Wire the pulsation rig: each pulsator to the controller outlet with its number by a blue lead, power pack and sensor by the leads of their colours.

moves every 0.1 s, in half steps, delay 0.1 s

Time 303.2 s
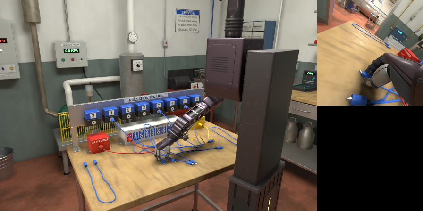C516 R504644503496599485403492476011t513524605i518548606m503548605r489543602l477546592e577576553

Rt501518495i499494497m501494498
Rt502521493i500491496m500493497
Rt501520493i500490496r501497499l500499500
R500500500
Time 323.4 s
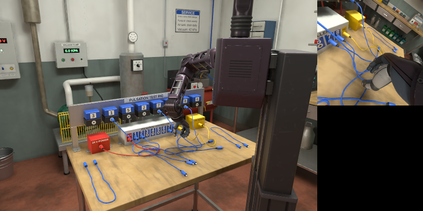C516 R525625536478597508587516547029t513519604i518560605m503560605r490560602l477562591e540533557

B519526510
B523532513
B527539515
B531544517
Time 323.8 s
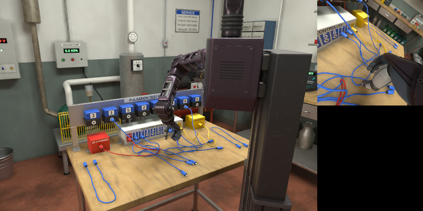C516 R506625521478597507585515550029t513519604i518560605m503560605r490560602l477562591e523533545

B535549519
B537552521
B539555522
B540557522
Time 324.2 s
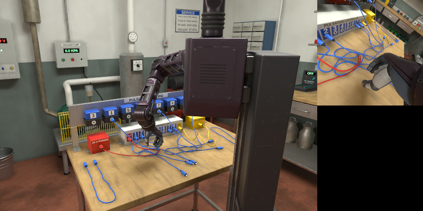C516 R483625502478597506582515555029t513519604i518560605m503560605r490560602l477562591e496533525

B541558522
B541559523
B540558523
B538555521
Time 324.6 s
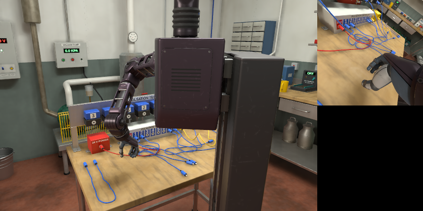C516 R453625473477597505578515561029t513519604i518560605m503560605r490560602l477562591e468533499

B537552520
B535549519
B531543517
B527538515
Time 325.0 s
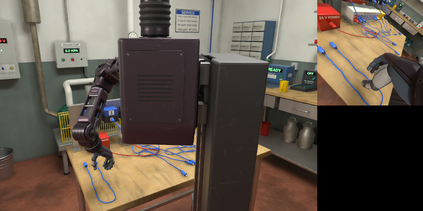C516 R435625452477597504575515565029t513519604i518560605m503560605r490560602l477562591e445533477

B522531513
B518525510
B513518507
B508511504
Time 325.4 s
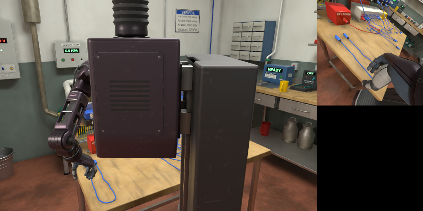C516 R424625439477597503573515567029t513519604i518560605m503560605r490560602l477562591e434533464

hold
hold
hold
hold
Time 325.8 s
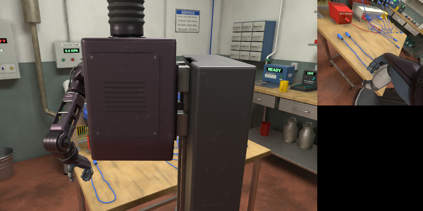C516 R424625439477597503573515567029t513519604i518560605m503560605r490560602l477562591e433533463

hold
R498500500
R497500512502502498500
R495502533502504498500
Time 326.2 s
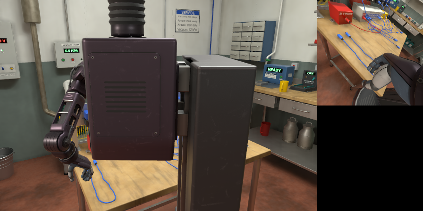C516 R423625441478597504573514567029t513519604i518560605m503560605r490560602l477562591e433533463

R489504551504506496500
R483506574505510493500
R479506591507512491500
R478508599507514489500
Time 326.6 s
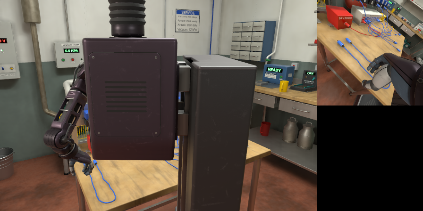C516 R420626455482598508578509562029t513519604i518560605m503560605r490560602l477562591e437531467

R478508603507514489500
R478508603507514489500
R476508603507514491500e489510491
R478510599507512491500
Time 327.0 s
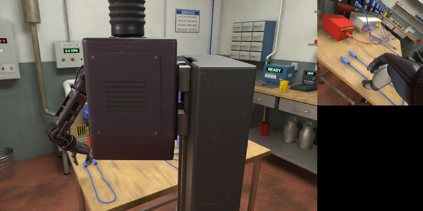C516 R415628477492599513584500554029t513519604i518560605m503560605r490560602l477562591e437532466

R481512594507512491500
R490518579505510491500
R500522562505506493500
R508522537504504498500
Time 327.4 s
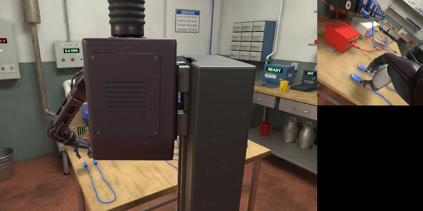C516 R413632495499599517588493547029t513519604i518560605m503560605r490560602l477562591e434540462

R512520519
R511514507
R508506503
R504502500
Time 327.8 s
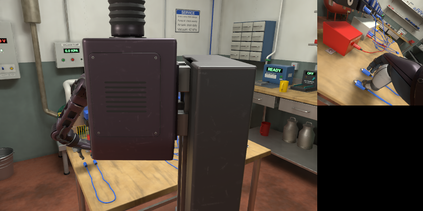C516 R415636498499598518588492546029t513519604i518560605m503560605r490560602l477562591e434544460

hold
hold
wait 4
R500496498
hold
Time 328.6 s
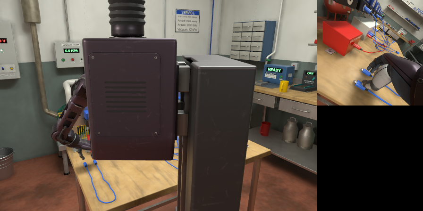C516 R414636498499598518588492547029t513519604i518560605m503560605r490560602l477562591e434544460

hold
hold
R506502499
R514508501500500498500
R525520506498502498500
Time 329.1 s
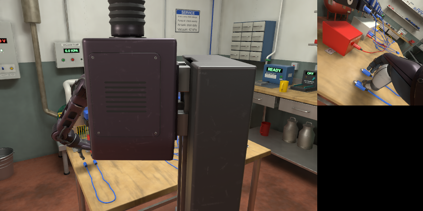C516 R416637499500598517588492546029t513519604i518560605m503560605r490560602l477562591e435544460

R533530509496502498500
R531532507
R522530504498500498500
R514520501
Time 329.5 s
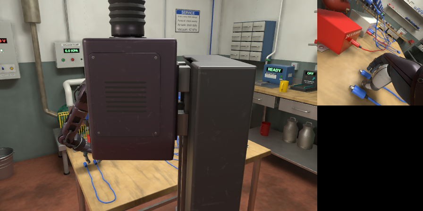C516 R421643500501599515589492546029t513519604i518560605m503560605r490560602l477562591e436550459

R508512497
R504504498
hold
hold
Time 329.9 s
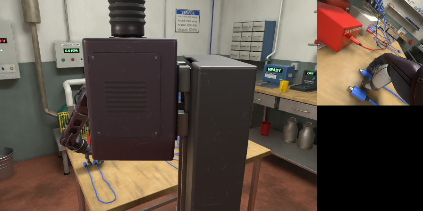C516 R422644500501599515589492546029t513519604i518560605m503560605r490560602l477562591e437552458

Rt499504500i500495500m500495500r500496500l500495500
hold
Ri500494500m500495500r500496500l500495500
Rt500505500i500494500m500495500r500496500l500495500
Ri500494500m500495500r500496500l500495500
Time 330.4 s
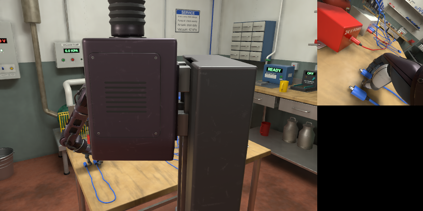C516 R422644500501599515589493546022t513520604i518554606m503555605r490556602l477556591e437552458

Rt500505500i500494500m500494500r500496500l500495500
Rt500506500i500494500m500494500r500496500l500495500
Rt500506500i500494500m500494500r500496500l500496500
Rt500504500i500494500m500494500r500496500l500495500
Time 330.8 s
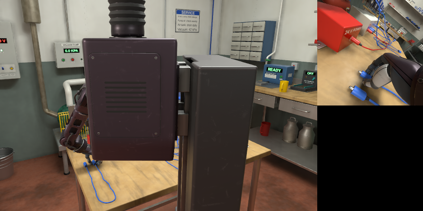C516 R422644500501599515589493546012t513523605i518547606m503548606r490551602l477550591e437552458

Rt500506499i500496499m500498499r500491500l500493500
R502502498t501514496i499494497m501498498r500492500
Rt502521493i499492496m501497497
Rt502522492i499492495m500496497
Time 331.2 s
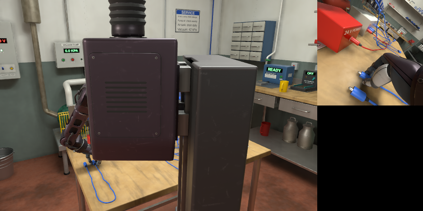C516 R422644500501599515589492546010t513523605i517544606m503546605r490542602l477543592e437552458

Rt502523492i499488495m500493497r500497499l500497500
hold
Rt501521493
hold
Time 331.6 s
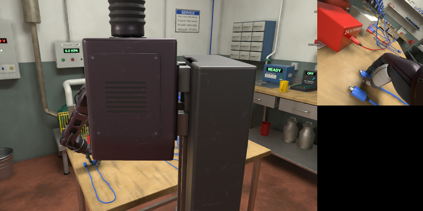C516 R422644500501599515588492546008t514525605i516546606m503546605r489541602l477540592e437552458

hold
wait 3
R502498498
R502492496
R501480490500498502500
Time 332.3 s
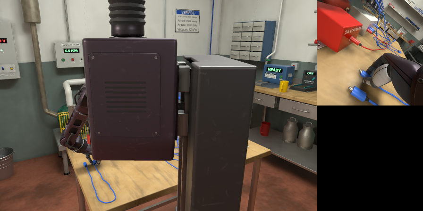C516 R422644500501599515589492546008t514525605i516547606m503546605r489541602l477540592e437551458

R502466480498496504500e518452536
R502454456497490508500
R501446432493482513500
R503444411490476517500
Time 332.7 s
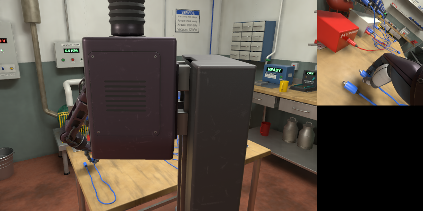C516 R422636492494599513585498553008t514525605i516547606m503546605r489541602l477540592e442538468

R502446399488474517500
R503456407487476515500
R501466426489480513500
R501480452493488509500
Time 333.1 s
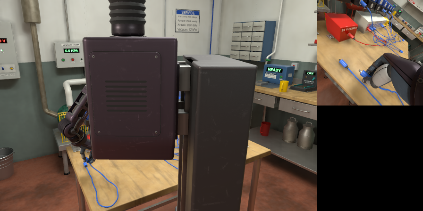C516 R422626474481598503574512566008t514525605i516547606m503546605r489541602l477540592e450529474

R501490474
R501496488498498500500
hold
hold
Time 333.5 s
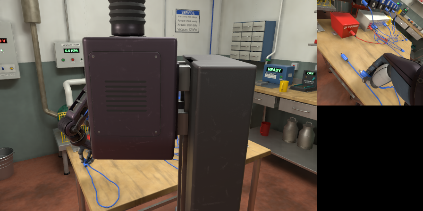C516 R422625470479598500572515568008t514525605i516547606m503546605r489541602l477540592e451528474

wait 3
R500500498
hold
hold
R502500498 B499499499
B495494489
B487485472
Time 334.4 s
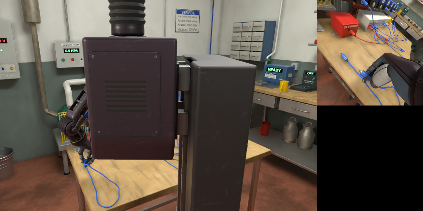C516 R423625472480598501573514567008t514525605i516547606m503546605r489541602l477540592e453529476

B478476455
B471470444
B469468440
B472470444
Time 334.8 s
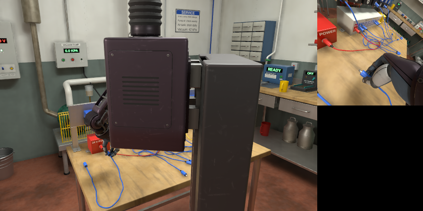C516 R453625494480598503582515555008t514525605i516547606m503546605r489541602l477540592e483528492

B478476455
B488486473
B496494488
B500490488
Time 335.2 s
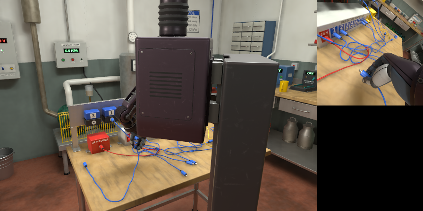C516 R472625503480598506587515547008t514525605i516547606m503546605r489541602l477540592e501528500

B501478475
B500465459
B499456449
B499452445
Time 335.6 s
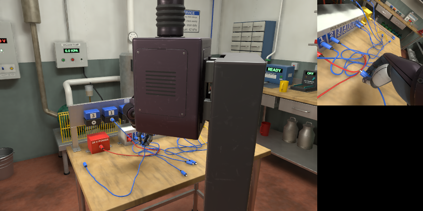C516 R488625520481598508592514538008t514525605i516547606m503546605r489541602l477540592e517529513

B499454447
B499459452
B499468462
B500479475
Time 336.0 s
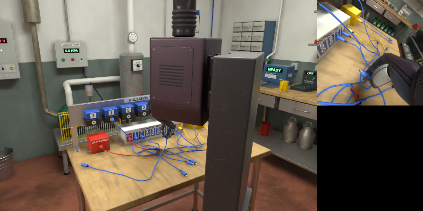C516 R516625540482598510596515523008t514525605i516547606m503546605r489541602l477540592e541528528

hold
hold
hold
hold
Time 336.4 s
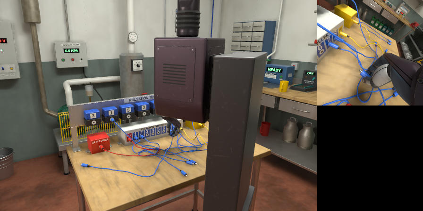C516 R517625540483598511596515523008t514525605i516547606m503546605r489541602l477540592e545528530

hold
hold
hold
hold
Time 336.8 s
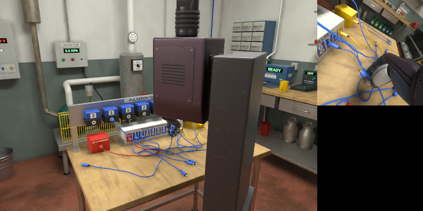C516 R517625541482598510596515523008t514525605i516547606m503546605r489541602l477540592e545529530

hold
R495496496500498503500
R490494493499494506500
R474488484498486511500
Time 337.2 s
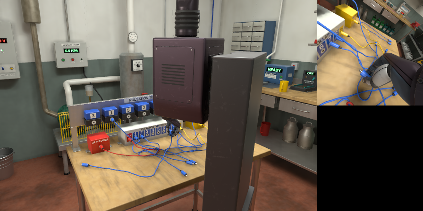C516 R516624540480598510596517524008t514525605i516547606m503546605r489541602l477540592e545528530

R458482476496478518500
R443486472494472522500
R439500477492470523500
R447528494493476517500e483518500
